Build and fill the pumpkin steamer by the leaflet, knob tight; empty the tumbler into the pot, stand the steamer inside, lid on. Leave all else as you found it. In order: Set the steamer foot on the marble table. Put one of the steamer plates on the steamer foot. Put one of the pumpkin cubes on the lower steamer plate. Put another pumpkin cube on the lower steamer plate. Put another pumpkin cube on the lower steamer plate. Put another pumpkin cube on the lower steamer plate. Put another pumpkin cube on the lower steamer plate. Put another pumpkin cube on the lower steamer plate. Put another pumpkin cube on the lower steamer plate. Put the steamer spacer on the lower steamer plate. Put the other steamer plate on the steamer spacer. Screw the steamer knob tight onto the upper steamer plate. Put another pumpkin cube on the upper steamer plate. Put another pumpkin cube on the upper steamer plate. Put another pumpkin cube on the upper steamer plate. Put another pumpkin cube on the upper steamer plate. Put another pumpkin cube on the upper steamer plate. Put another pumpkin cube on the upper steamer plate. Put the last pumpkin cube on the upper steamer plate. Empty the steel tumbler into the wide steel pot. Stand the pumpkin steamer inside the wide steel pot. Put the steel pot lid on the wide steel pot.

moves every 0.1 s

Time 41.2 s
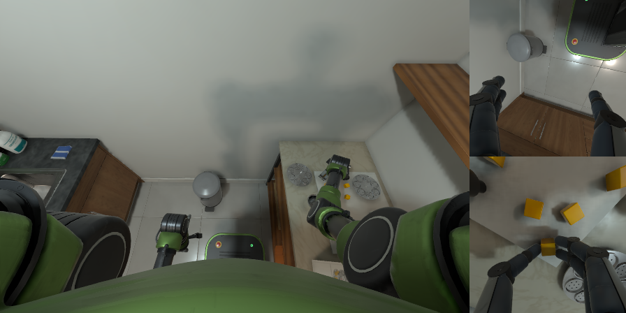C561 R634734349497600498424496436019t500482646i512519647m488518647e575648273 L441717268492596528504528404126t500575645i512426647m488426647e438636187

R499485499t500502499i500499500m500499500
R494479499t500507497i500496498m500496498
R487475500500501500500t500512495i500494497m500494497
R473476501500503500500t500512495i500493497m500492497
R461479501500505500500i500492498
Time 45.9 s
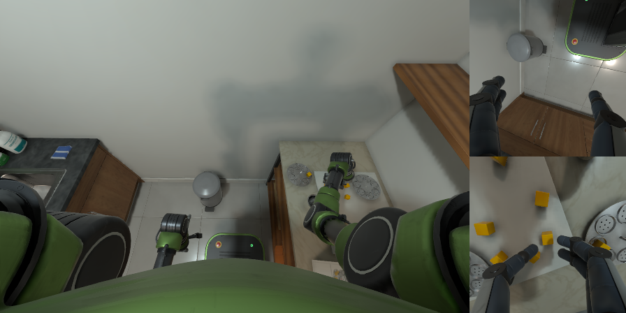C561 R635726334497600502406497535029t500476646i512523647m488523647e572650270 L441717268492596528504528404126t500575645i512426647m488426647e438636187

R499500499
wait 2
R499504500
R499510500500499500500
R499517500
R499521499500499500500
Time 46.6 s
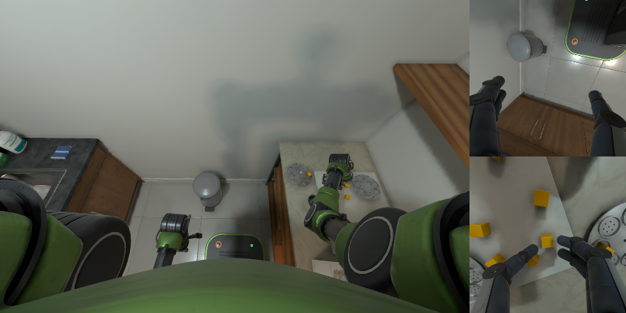C561 R635728334497600501406497534029t500476646i512523647m488523647e573649270 L441717268492596528504528404126t500575645i512426647m488426647e438636187

R499520499500499500500
R499516499
R500509499
R500504499
hold
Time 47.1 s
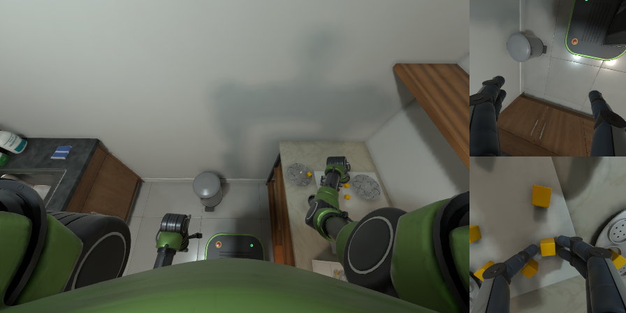C561 R635735334497600501406497533029t500476646i512523647m488523647e574649272 L441717268492596528504528404126t500575645i512426647m488426647e438636187

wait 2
Rt500506500i500495500m500495500
R499498499
Rt500506500i500495500m500495500
R499496500t500506500i500495500m500495500
R499492500t500501500i500497500m500494500
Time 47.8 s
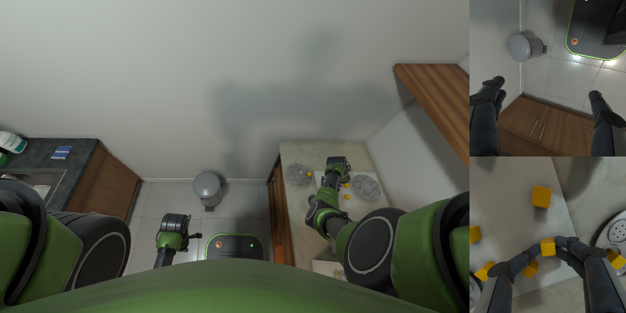C561 R635734334497600501406497533019t500482646i512518647m488519647e574649272 L441717268492596528504528404126t500575645i512426647m488426647e438636187

R499485500t500504498i500497499m500497499
R495477500500499500500t500509496i500494497m500494497
R489472501t500513494i500492496m500493496
R478474504500497500500t500511496m500492497
R466479507500495500500t500511496i500491497
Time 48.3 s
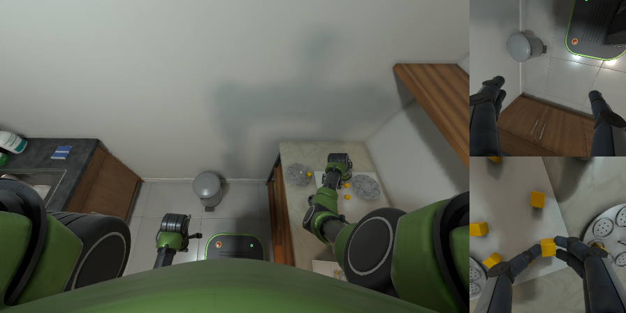C561 R633727334497600501405497532017t500484645i512518646m488518646e571650269 L441717268492596528504528404126t500575645i512426647m488426647e438636187

R453484510500493500500m500491497
R445486512500493500500
R446488512500493501500
R452490511500493501500
R463499508
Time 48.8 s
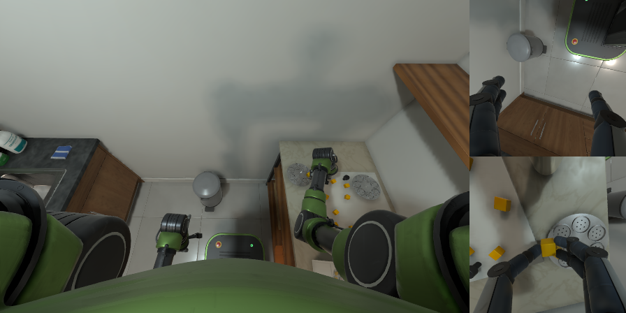C561 R612721339497600501403497522017t500484645i512518646m488518646e563653264 L441717268492596528504528404126t500575645i512426647m488426647e438636187

R473509506500496500500
R484516503
R492517501
R497511500
R499505499500500501500
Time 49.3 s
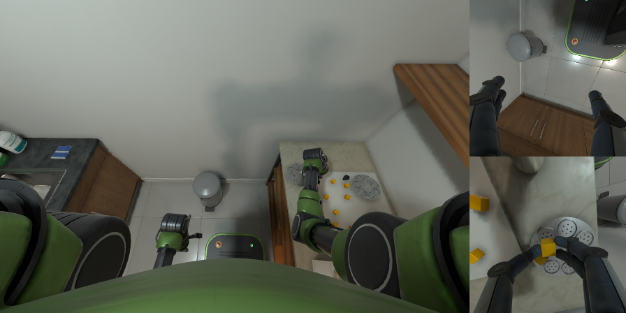C561 R605725341497600501402497519017t500484645i512518646m488518646e561653264 L441717268492596528504528404126t500575645i512426647m488426647e438636187

R500501499
hold
hold
R501508499501500501500
R502516499502500503500
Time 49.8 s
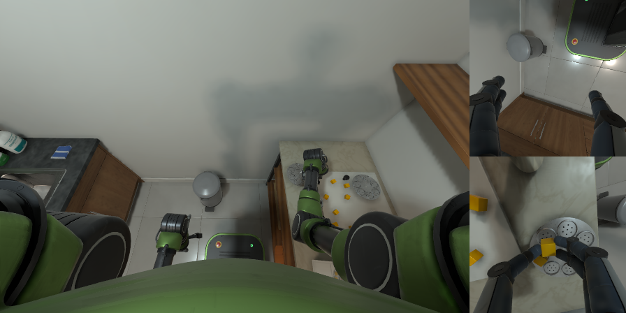C561 R605726341496600500402496519017t500484645i512518646m488518646e561653264 L441717268492596528504528404126t500575645i512426647m488426647e438636187

R502521498
R501519499
R500512499
hold
hold
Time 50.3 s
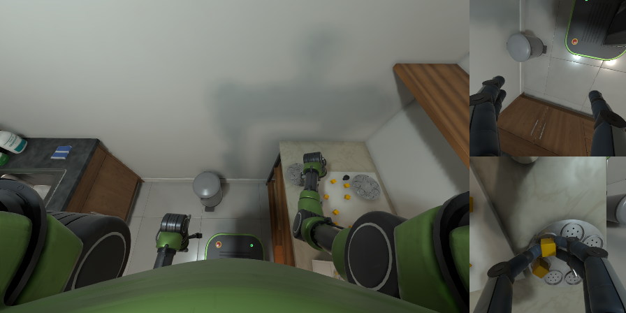C561 R605733341493600502402493519017t500484645i512518646m488518646e562653265 L441717268492596528504528404126t500575645i512426647m488426647e438636187

hold
R500500499t500507498i500493498m500493498
R500501499t500502499i500498499m500498499
Rt500499500i500501500m500501500
R500499500t500498500i500502500m500502500
R500491500t500497500i500503500m500503500
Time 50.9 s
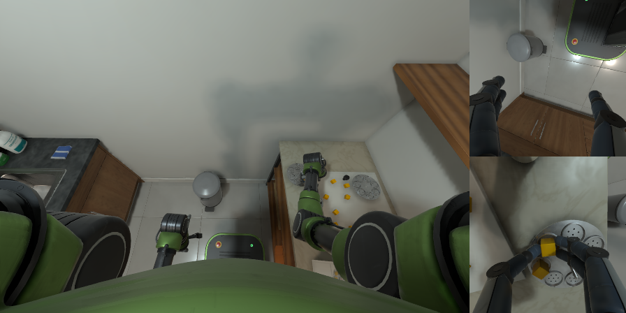C561 R606734341494600502402493519020t500482645i512519646m488519647e562653266 L441717268492596528504528404126t500575645i512426647m488426647e438636187

R501480499t500497500i500504500m500504500
R505470497500501500500t500496500i500503500m500503500
R512465493500502500500
R526470486499504500500
R542479479499506499500t500499500
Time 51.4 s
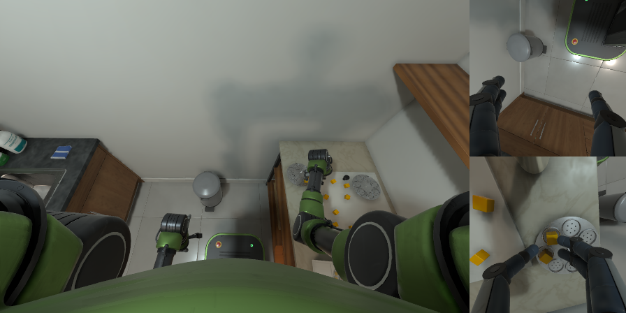C561 R609723339494600502402494521028t500477645i512523646m488523647e562653263 L441717268492596528504528404126t500575645i512426647m488426647e438636187

R558487472499509499500t500499500
R570491468500511499500
R576493464500512499500
R578494463499512498500
R574494465499511498500
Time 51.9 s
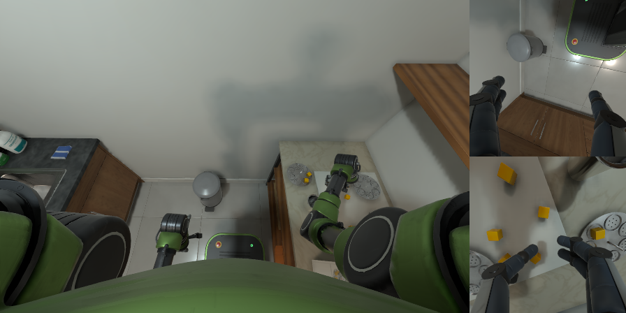C561 R633719328495600503406494533029t500476645i512523646m488523647e570652264 L441717268492596528504528404126t500575645i512426647m488426647e438636187

R568497467499510498500
R554505474499508498500
R540514480499507498500
R524519488
R512519493
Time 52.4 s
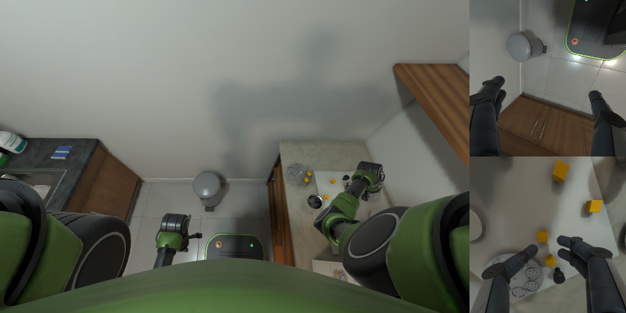C561 R658722317497600502411496545029t500476645i512523646m488523647e581648267 L441717268492596528504528404126t500575645i512426647m488426647e438636187

R504513497
hold
hold
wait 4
R499499500
hold
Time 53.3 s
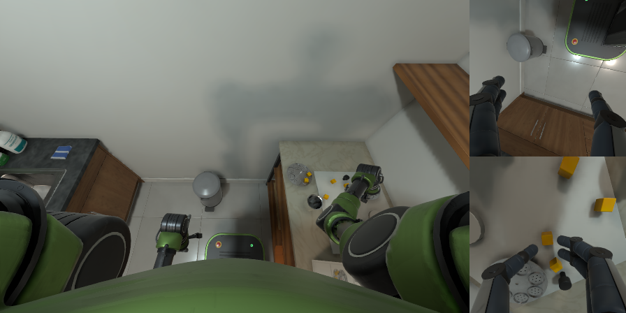C561 R659726316497600502411497546029t500476645i512523646m488523647e582648268 L441717268492596528504528404126t500575645i512426647m488426647e438636187

hold
R499504500
R499510500
R499517500501500501500
R499521499
R499520499
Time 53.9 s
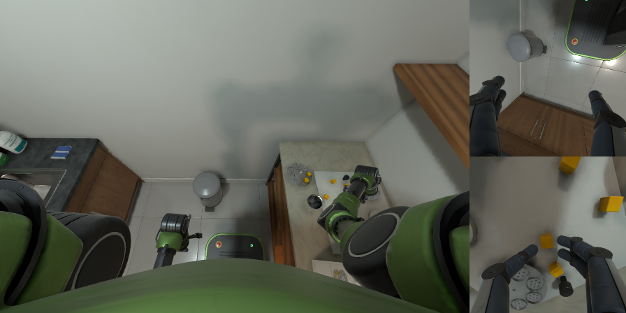C561 R659729317497600502411496546029t500476645i512523646m488523647e584647269 L441717268492596528504528404126t500575645i512426647m488426647e438636187

R499515499500499500500
R499508500
hold
R499501499
hold
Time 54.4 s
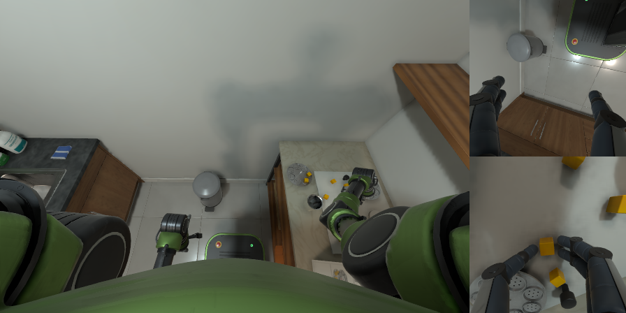C561 R659735317496600502411496545029t500476645i512523646m488523647e585646270 L441717268492596528504528404126t500575645i512426647m488426647e438636187

hold
hold
R499498499t500504500i500495500m500495500
hold
R499497500t500504500m500495500
R499496500t500504500i500495500m500495500
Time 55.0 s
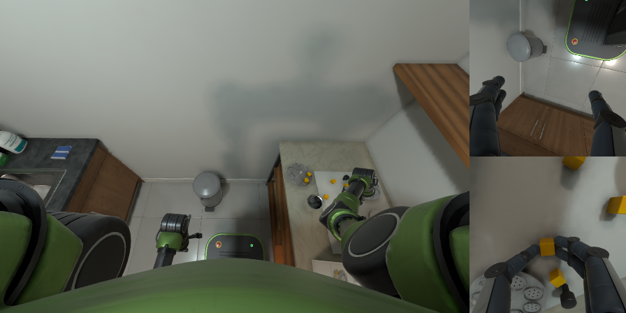C561 R659735316496600502411496545022t500479645i512519646m488519647e585646270 L441717268492596528504528404126t500575645i512426647m488426647e438636187

R499490500t500504500i500495500m500495500
R498483500t500499500i500495500m500498500
R493475505500498500500t500504499i500498499m500497499
R485470512500496500500t500508497i500496498m500495498
R472473523500492500500t500513495i500494497m500492497
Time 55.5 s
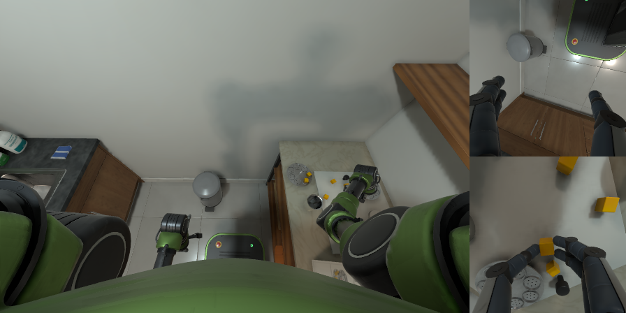C561 R658729317497600502410496544019t500480646i512516647m488516647e582647268 L441717268492596528504528404126t500575645i512426647m488426647e438636187

R460480534500489500500t500511496i500493497
R451487542500485500500t500511496i500492497m500491497
R446490546500484500500
R445491547500483500500
R444492547500484501500
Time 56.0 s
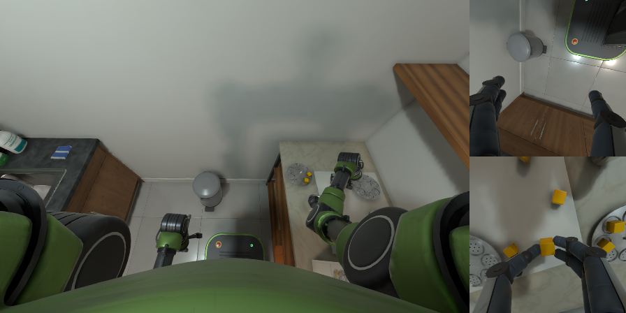C561 R639722334497600501403497525017t500482645i512516646m488516647e574649270 L441717268492596528504528404126t500575645i512426647m488426647e438636187

R444492547501484501500
R445492548501484501500
R446493547501483500500
R448496545500484500500
R456504537500487500500
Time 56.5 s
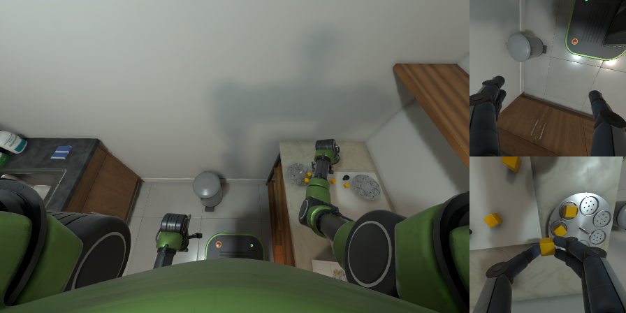C561 R619719352496600500400496505017t500482645i512516646m488516647e568648276 L441717268492596528504528404126t500575645i512426647m488426647e438636187

R466512528500490501500
R479518516
R489518508501497501500
R496513502
hold
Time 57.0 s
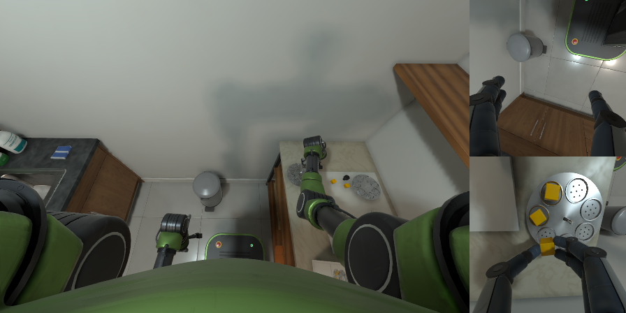C561 R608725362496600500400496493017t500482645i512516646m488516647e566646281 L441717268492596528504528404126t500575645i512426647m488426647e438636187

hold
R500500499
hold
hold
R500507500498499501500
R500515500496499502500
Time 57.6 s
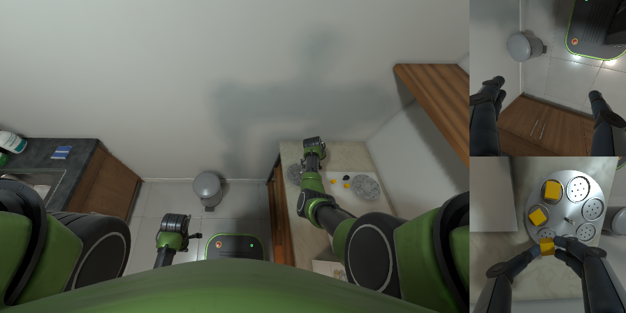C561 R608727362495600499400495493017t500482645i512516646m488516647e567646282 L441717268492596528504528404126t500575645i512426647m488426647e438636187

R500519500496499502500
R500519499
R500512498499500501500
hold
hold
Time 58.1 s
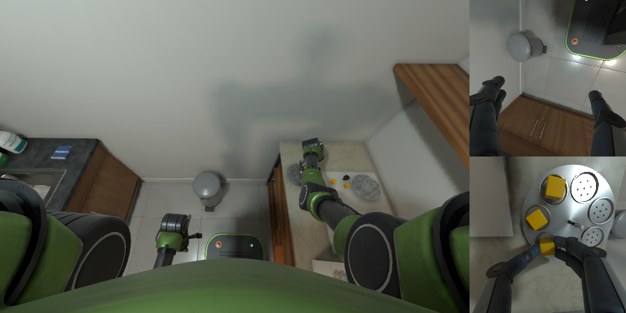C561 R608733362493600496401493493017t500482645i512516646m488516647e569643287 L441717268492596528504528404126t500575645i512426647m488426647e438636186

hold
hold
hold
R500500500t500505499i500496499m500495499
R500501500t500499500i500499500m500499500
Rt500499500i500502500m500502500
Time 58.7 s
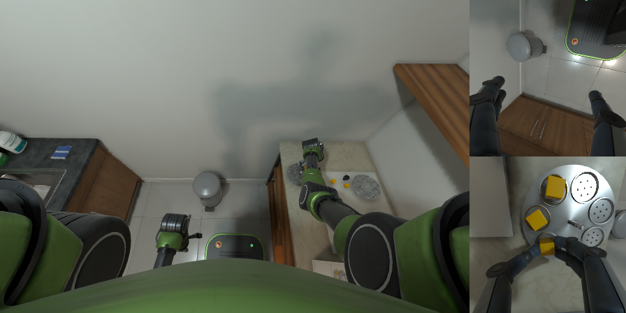C561 R608733362493600496401493493018t500481645i512517647m488517647e569643287 L441717268492596528504528404126t500575645i512426647m488426647e438636187

R500499499t500497500i500503500m500503500
R499492499t500497500i500504500m500504500
R500482499t500497500i500504500m500504500
R502471497m500504500
R507465494500498500500i500502500
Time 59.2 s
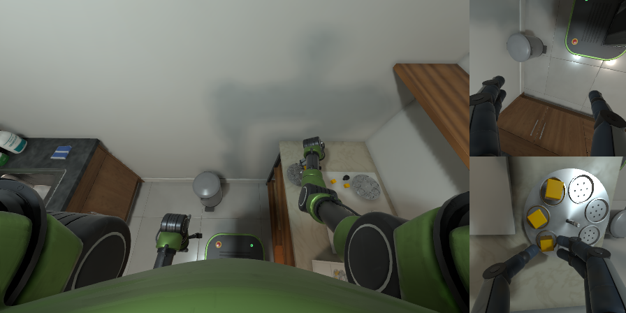C561 R608729362493600496401493493027t500477645i512522647m488522647e568644285 L441717268492596528504528404126t500575645i512426647m488426647e438636186

R517469488501496499500t500499500
R529477483501494499500
R542486476501491499500
R551491471501489499500m500500499
R557494466502488499500
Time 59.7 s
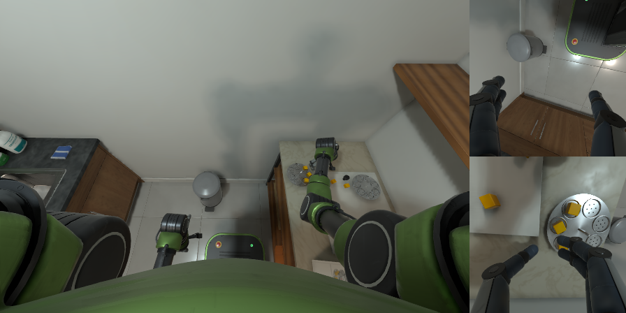C561 R621720355494600497402494483029t500476645i512522647m488523647e570648277 L441717268492596528504528404126t500575645i512426647m488426647e438636187

R558494465502488498500
R555495467502488498500
R550497470502489498500
R539505477502492499500
R528515483501494499500
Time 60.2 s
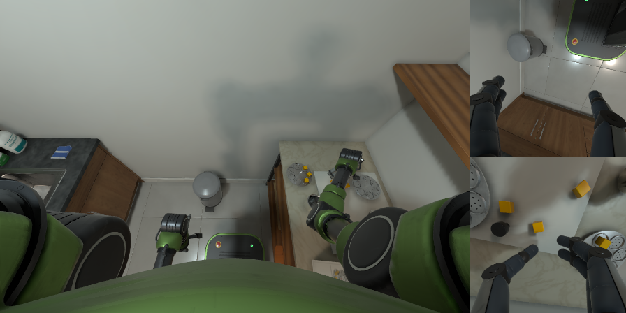C561 R642719343496600499405496468029t500476645i512523647m488523646e575649270 L441717268492596528504528404126t500575645i512426647m488426647e438636187

R515520490
R507519495
R502512498
hold
R499501499
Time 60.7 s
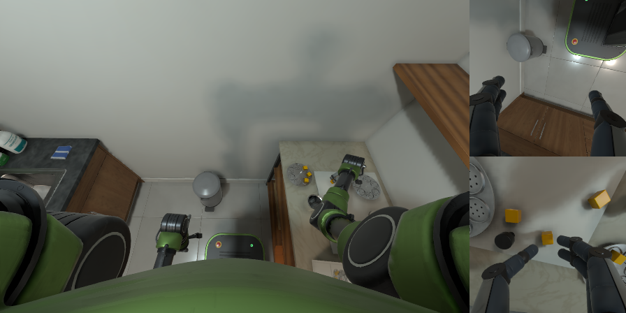C561 R646726340497600499406496465029t500476645i512523647m488523646e578648271 L441717268492596528504528404126t500575645i512426647m488426647e438636187

hold
hold
hold
R499504499
R499510499501500500500
R499517499
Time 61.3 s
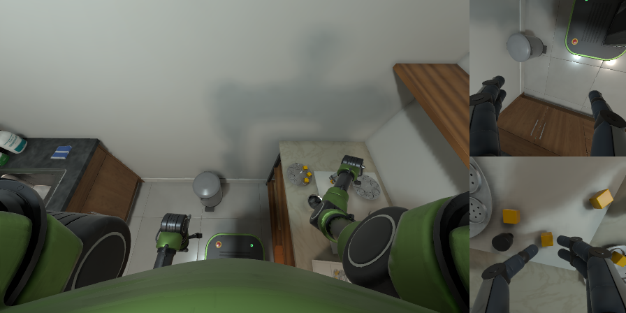C561 R646728340497600499406497465029t500476645i512523647m488523646e578648271 L441717268492596528504528404126t500575645i512426647m488426647e438636187

R500521499
R500520499
R500515499
R499508499500499500500
R499504499
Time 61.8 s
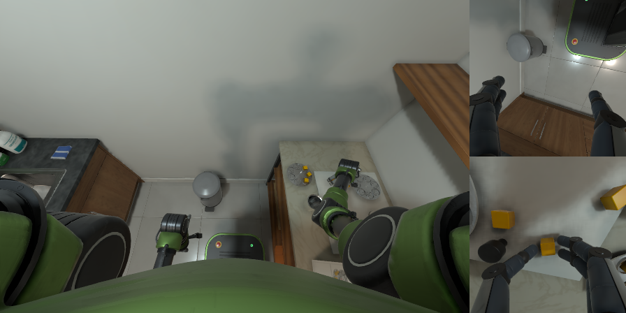C561 R646735340497600499407497464029t500476645i512523647m488523646e579647273 L441717268492596528504528404126t500575645i512426647m488426647e438636187

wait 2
R499499499
hold
Rt500504500i500495500m500496500
R499498499
Rt500504500i500495500m500496500
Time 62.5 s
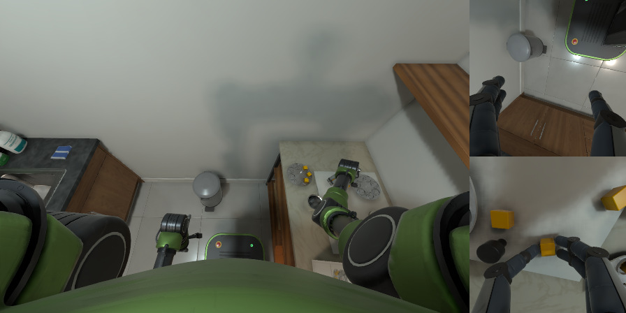C561 R646735340497600499407496464022t500480645i512519647m488520646e580647273 L441717268492596528504528404126t500575645i512426647m488426647e438636187

R499497499t500504500i500495500m500496500
R499494499t500504500i500495500m500496500
R499487499t500499500i500499499m500496500
R496478502500499500500t500502499i500497499m500499500
R489470505500497500500t500507498i500495498m500497499
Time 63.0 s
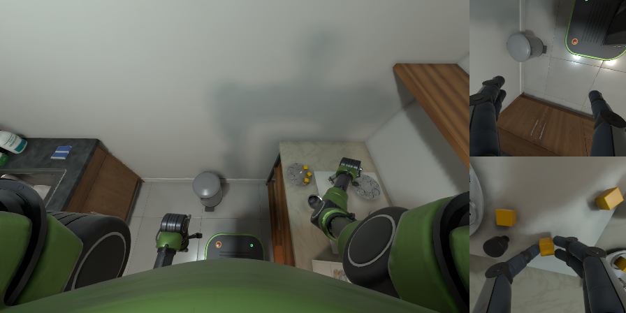C561 R646730340497600499407497464019t500480645i512516647m488517647e578648272 L441717268492596528504528404126t500575645i512426647m488426647e438636187

R476469512500494500500t500512496i500492498m500494498
R461476519500489500500i500492497m500493497
R448483526500485500500t500511496i500491497m500492497
R439488531500483500500i500490497
R435489533500482500500
